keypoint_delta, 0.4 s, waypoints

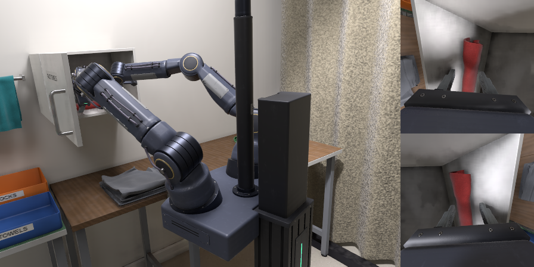R -446 232 1437, -46 59 66, 33 81 -49, 58. L -558 231 1359, -46 59 66, -33 -81 48, 58. Base. Camera 665, -2 28 96, 100 6 0

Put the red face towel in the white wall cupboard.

R501500498500500500501500501 L502500498499501501500501501 B500501500
